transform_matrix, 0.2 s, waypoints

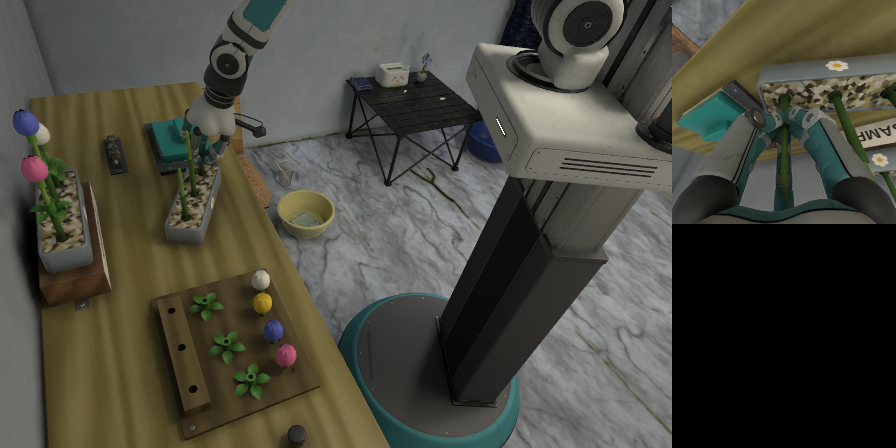R 695 -74 100, 30 -5 -95, 83 50 24, 7, tips 0 -10 147, 11 -3 147, 7 10 147, -7 10 147, -10 -3 147. Camera 480 760 718, -9 -72 -69, -99 1 12
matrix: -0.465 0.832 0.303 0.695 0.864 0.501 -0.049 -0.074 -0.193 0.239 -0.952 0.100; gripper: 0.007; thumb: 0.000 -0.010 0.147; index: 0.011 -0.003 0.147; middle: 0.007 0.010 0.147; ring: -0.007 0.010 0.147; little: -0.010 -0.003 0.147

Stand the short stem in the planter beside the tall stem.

matrix: -0.465 0.832 0.304 0.695 0.864 0.501 -0.049 -0.074 -0.193 0.240 -0.951 0.084; gripper: 0.000; thumb: 0.000 0.000 0.141; index: -0.002 0.002 0.139; middle: -0.001 0.000 0.140; ring: 0.000 0.000 0.140; little: 0.002 0.000 0.140
